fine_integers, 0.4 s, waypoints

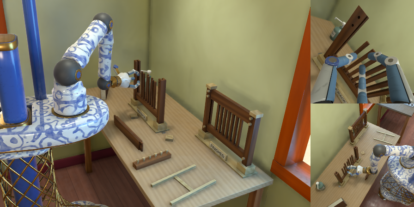R 466 411 931, 84 52 -17, 55 -79 26, 31, tips 0 -23 147, 21 12 147, -20 11 147. Base. Camera -12 -1296 1635, 30 85 -44, 95 -32 4
46639,41084,93056,-20819,-9117,-18885,3106,0,-2339,14657,2077,1231,14658,-2000,1149,14660,0,0,0

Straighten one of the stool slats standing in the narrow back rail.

46401,40134,96277,-21903,-14250,-15274,3099,0,-2276,14678,2094,1232,14654,-1931,1149,14651,4,16,1
